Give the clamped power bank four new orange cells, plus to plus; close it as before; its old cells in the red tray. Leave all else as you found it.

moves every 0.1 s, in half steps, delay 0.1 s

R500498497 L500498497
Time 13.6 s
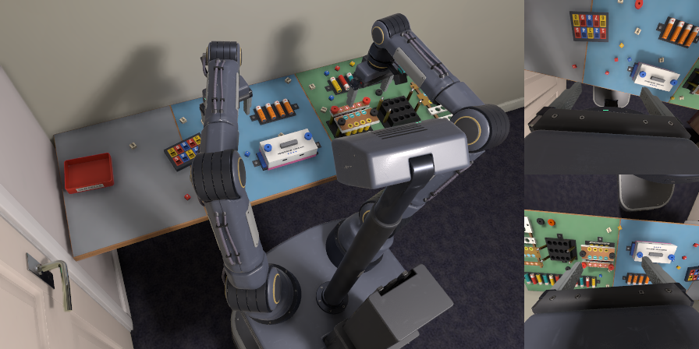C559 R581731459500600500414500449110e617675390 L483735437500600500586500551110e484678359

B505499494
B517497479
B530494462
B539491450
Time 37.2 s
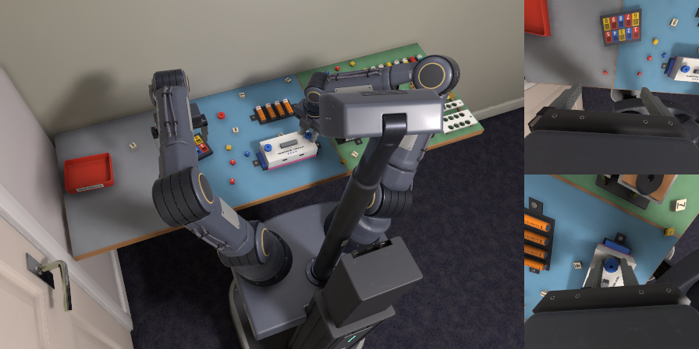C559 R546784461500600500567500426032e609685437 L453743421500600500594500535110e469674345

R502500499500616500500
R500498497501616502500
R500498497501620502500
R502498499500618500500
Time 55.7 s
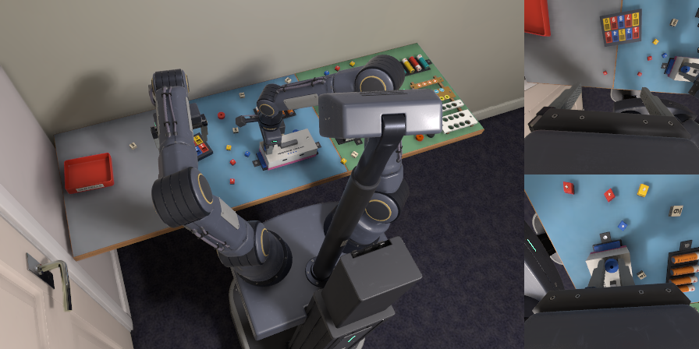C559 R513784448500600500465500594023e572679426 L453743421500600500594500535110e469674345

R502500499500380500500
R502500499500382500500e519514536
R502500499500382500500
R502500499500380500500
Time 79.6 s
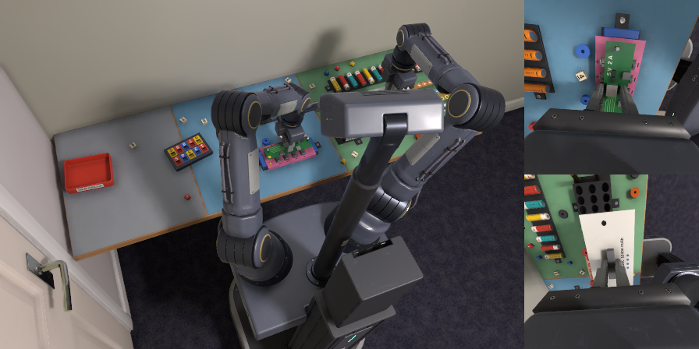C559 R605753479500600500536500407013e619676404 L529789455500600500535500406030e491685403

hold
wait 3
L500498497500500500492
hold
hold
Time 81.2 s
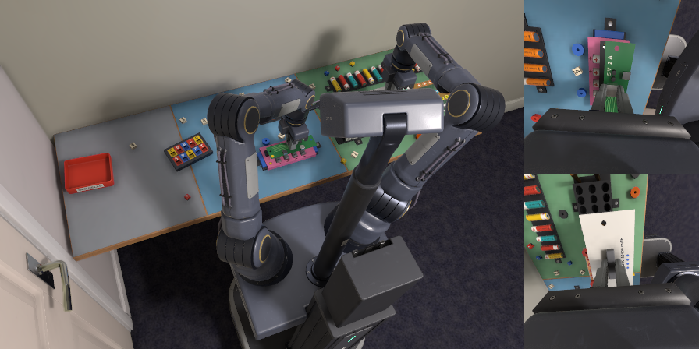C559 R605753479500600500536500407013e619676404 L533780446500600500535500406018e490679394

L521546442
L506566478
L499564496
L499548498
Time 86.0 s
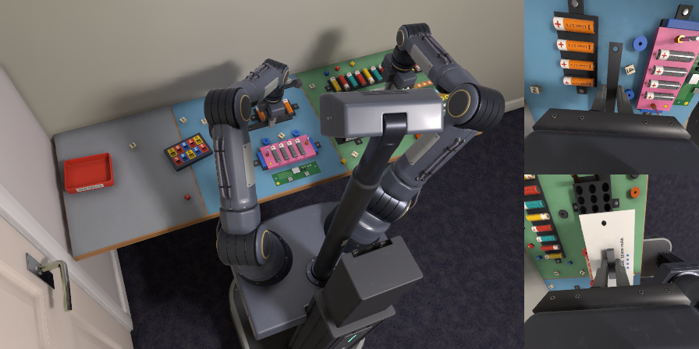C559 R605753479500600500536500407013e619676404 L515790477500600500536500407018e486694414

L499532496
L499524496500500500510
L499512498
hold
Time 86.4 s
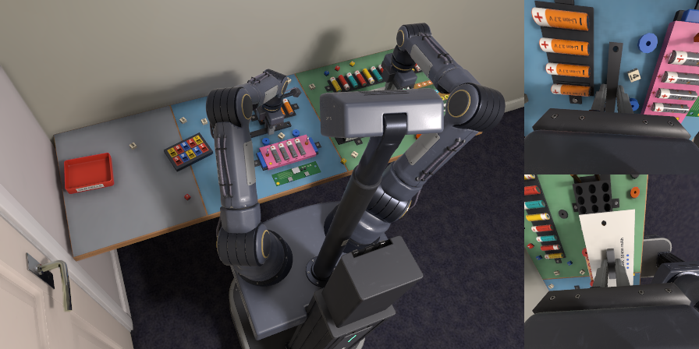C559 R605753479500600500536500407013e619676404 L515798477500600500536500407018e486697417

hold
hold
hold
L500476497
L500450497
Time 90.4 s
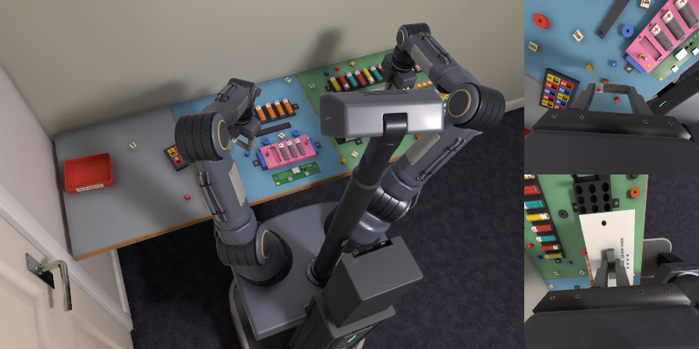C559 R605753479500600500536500407013e619675404 L489775446500600501587500450062e474676379

L391498485500430500500
L394498485498432501500
R500498497 L392498483498432501500
L392498483500432500500
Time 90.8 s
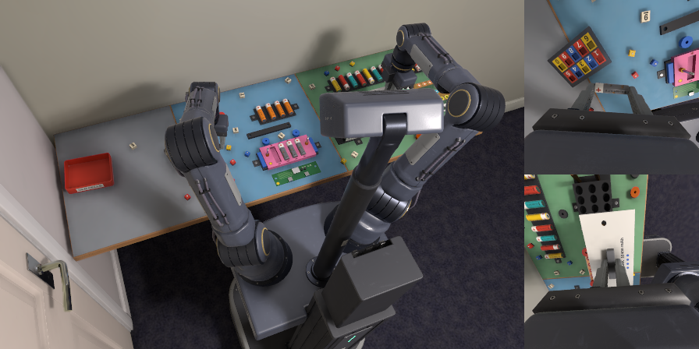C559 R605753479500600500536500407013e619675404 L466775443500600500600500500062e470676375

L395498484501432502500
L394500485501430502500
L395500484500432500500
L392498483500432500500
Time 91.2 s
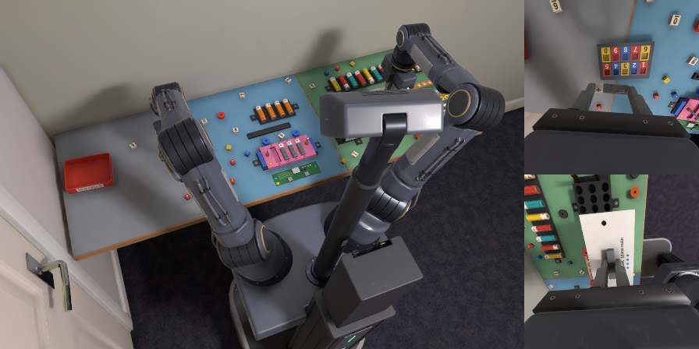C559 R605753479500600500536500407013e619675404 L442775440500600500587500550062e467678376

L392498483500432500500
L394500485500432500500
L394500485501432502500
L394498485501432502500
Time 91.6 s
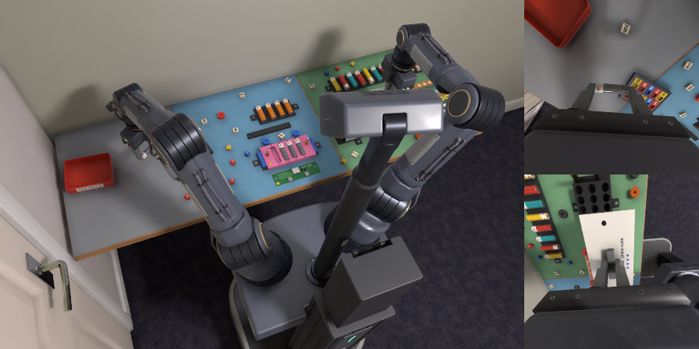C559 R605753479500600500536500407013e619675404 L418775437501600500550500587062e461682381

L395498484500432500500
L396502485500432500500
L408522487500440503500
L423544488500450503500
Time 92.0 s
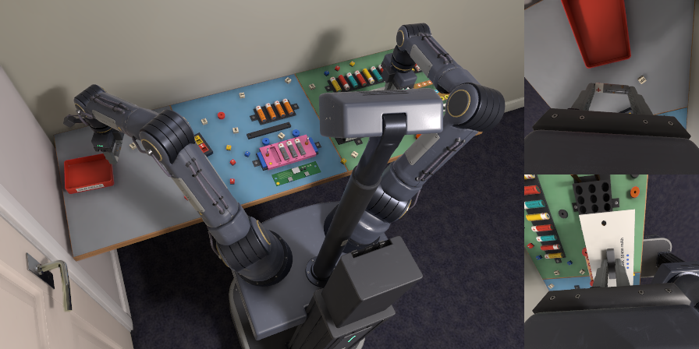C559 R605752479500600500536500407013e619675404 L395775434501600500499500600062e453690389

L451554492500468500500
L481546494500488500500
L496526498501498502500
L502508499
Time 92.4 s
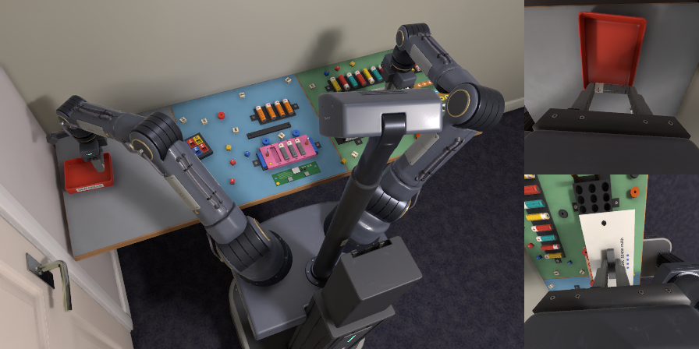C559 R605752479500600500536500407013e619675404 L383785433500600500474501597062e446699395

hold
hold
hold
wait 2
L504496499
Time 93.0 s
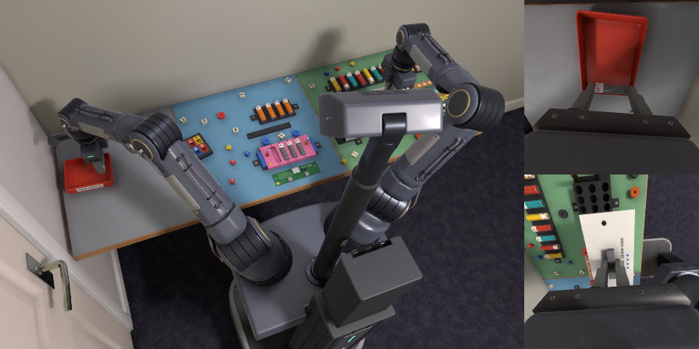C559 R605752479500600500536500407013e619675404 L384786433500600500474500597062e446699395

hold
hold
hold
L504524492
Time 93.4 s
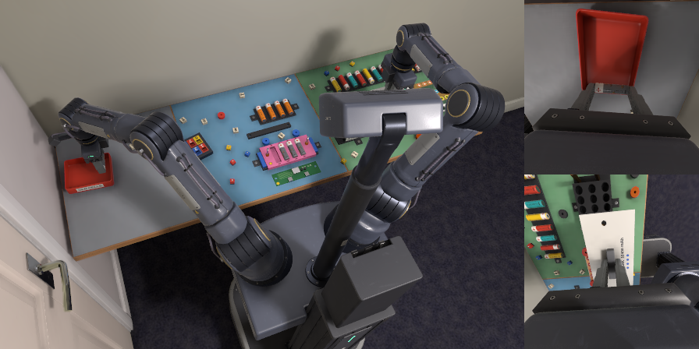C559 R605752479500600500536500407013e619675404 L384786433500600500474500597062e447699395

L508546487
L506544488
L504528495500500500510
L502512499500500500508
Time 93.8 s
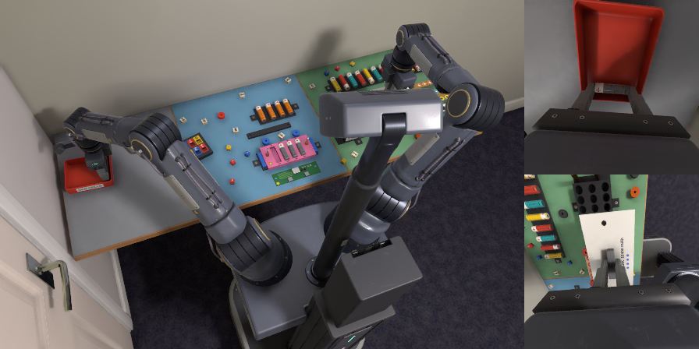C559 R605752479500600500536500407013e619675404 L385794431500600500474500597062e446700396

hold
hold
hold
hold
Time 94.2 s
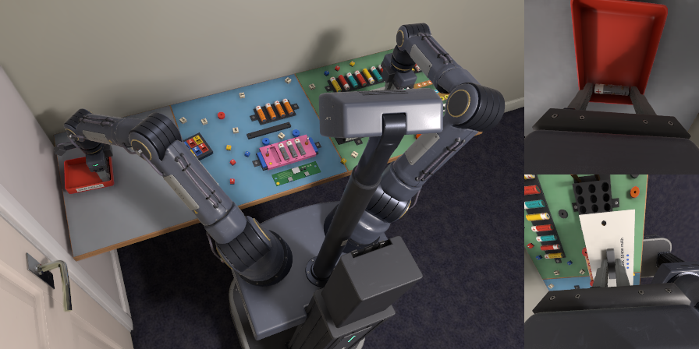C559 R605752479500600500536500407013e619675404 L385795431500600500475500597070e445701396

hold
hold
L500478500
L502454499
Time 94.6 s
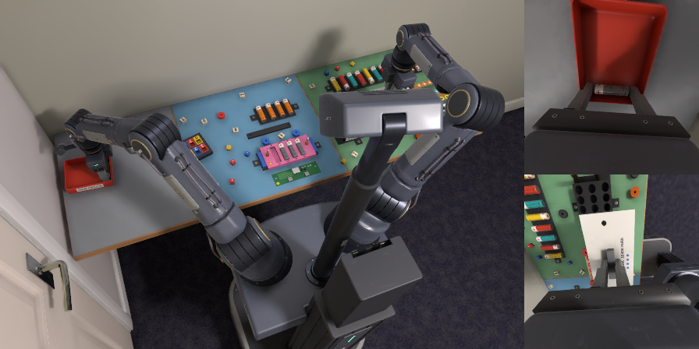C559 R605752479500600500536500407013e619675404 L385795431500600500474500597070e445701396

L514428499500508500500
L532418503500520500504
L564436509500538500500e546452478
L592464513500554500500
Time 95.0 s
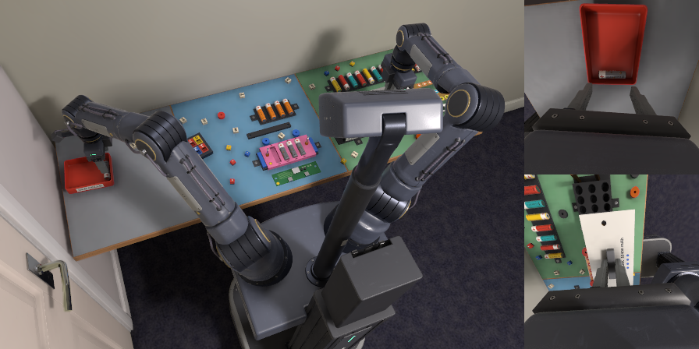C559 R605752479500600500536500407013e619675404 L390780432500600500485500599070e449694392

L606486515500564500500
L608496517500568500500
L608500517500566500500
L606498515500566500500
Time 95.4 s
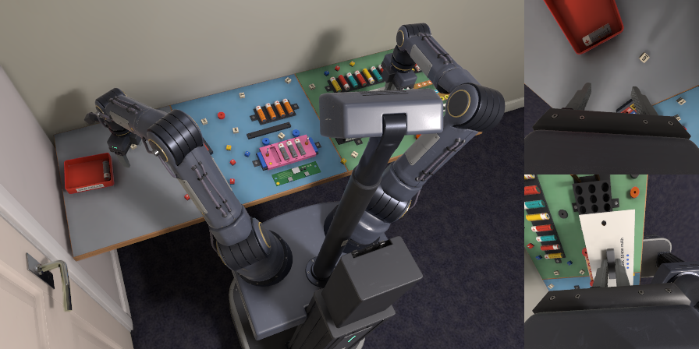C559 R605752479500600500536500407013e619676404 L412777435500600500532500595074e460684385

L611498514499568498500
L609498515499566498500
L605498516500564500500
L609500515500566500500
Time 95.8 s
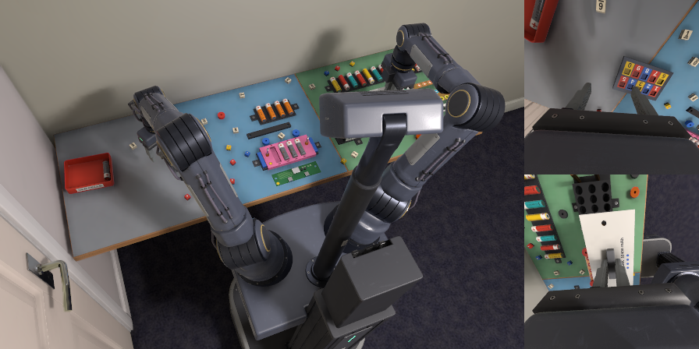C559 R605753479500600500536500407013e619676404 L436777439500600500574500567074e466679379

L608500514500566500500
L606498515499566498500
L609498515499568498500
L606500515500564500500
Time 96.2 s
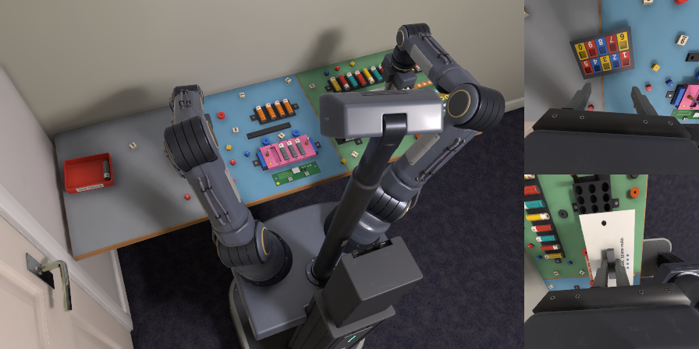C559 R605753479500600500536500407013e619676404 L460777442500600500598500522074e470677377

L606500515502564499500
L606498515500566497500
L605498516499566498500
L608498517500566500500
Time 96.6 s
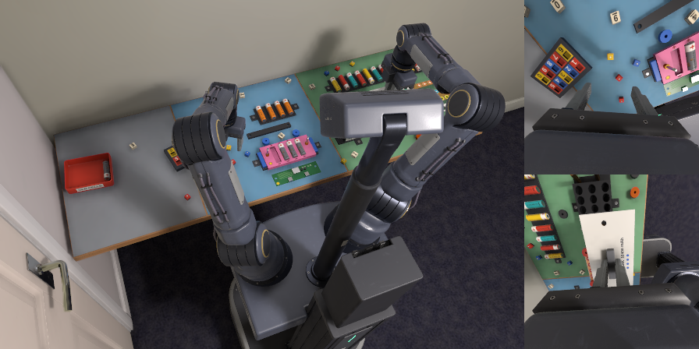C559 R605753479500600500536500407013e619676404 L483777446500600500596500472074e473676379

L606500515500564500500
L608500514502566499500
L606498515502566499500
L606502515502566499500
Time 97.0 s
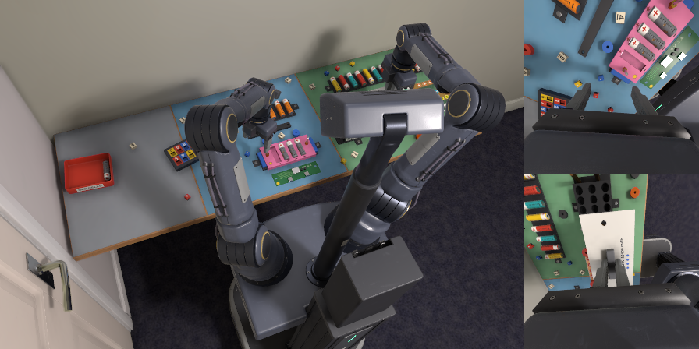C559 R605753479500600500536500407013e619676404 L510777450500600500566500425074e481678389

L595520513499558498500
L581540511499550498500
L549558505500532500500
L516564501
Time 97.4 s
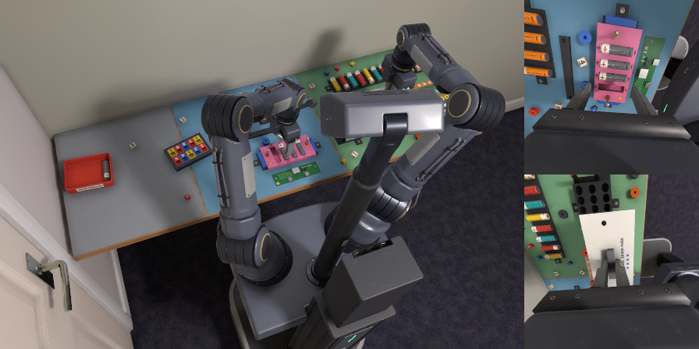C559 R605753479500600500536500407013e619676404 L526784452500600499537499407074e486682398

L499550498502500499500
L498532497502498499476
L498514497
hold
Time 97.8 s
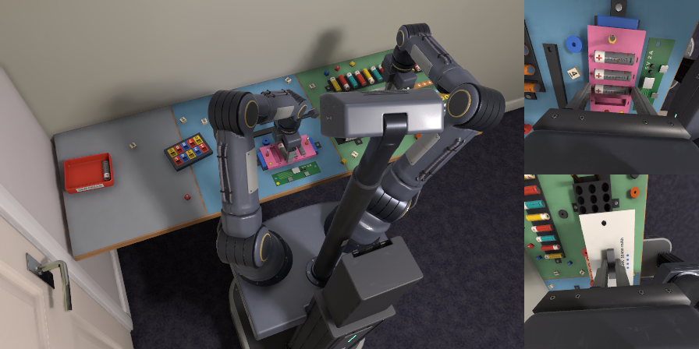C559 R605753479500600500536500407013e619676404 L527793452500600500535500406074e489685404

hold
hold
hold
hold
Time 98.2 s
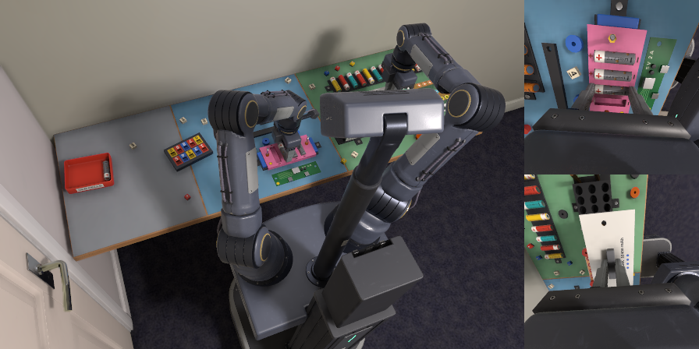C559 R605753479500600500536500407013e619676404 L527793452500600500535500406062e489686404

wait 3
L498498497
hold
hold
L496484498
L496466498
L498434497
L495414496500496500500
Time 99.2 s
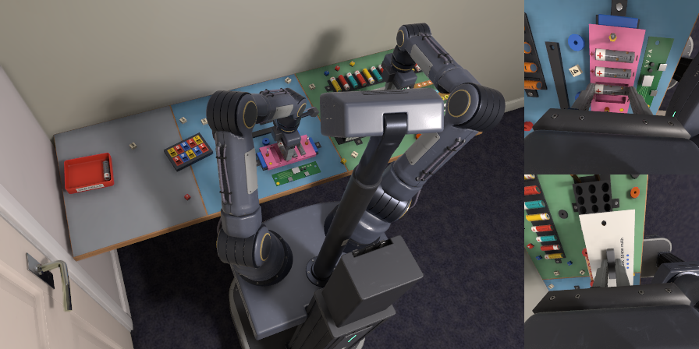C559 R605753479500600500536500407013e619676404 L526789452500600500535500406062e488685403

L464428492500480500500
L430446487500460500500
L407470483500446500500
L397490480500440500500
